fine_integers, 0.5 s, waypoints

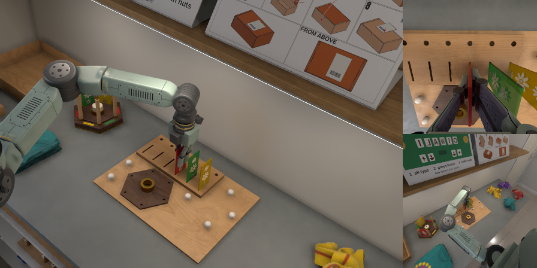R 744 -208 76, 0 0 -100, -2 -100 0, 3. Base. Camera -28 -775 1025, 63 41 -66, 61 -79 9
74377,-20843,7576,-31390,329,3,310,0,0,0

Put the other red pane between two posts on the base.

74653,-19644,13920,-31383,-911,-4,0,10,-4,1
